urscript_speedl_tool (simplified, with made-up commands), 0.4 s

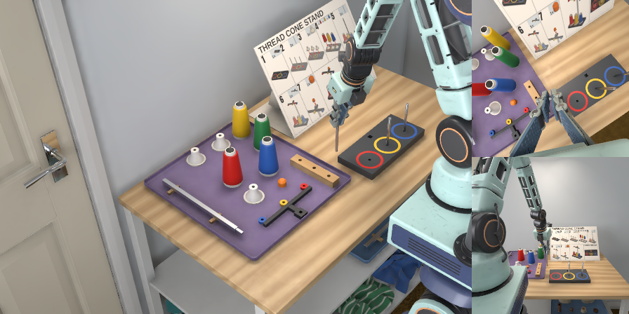R 200 1116 1448, -15 94 30, 90 0 44, 7. Base. Camera 1287, -4 65 76, 100 7 0

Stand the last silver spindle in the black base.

speedl(in_tool([-0.094, 0.164, -0.011, -0.11, 0.00, 0.31]), a=5)
rq_move(255)
set_base([0.000, 0.000, 0.000])
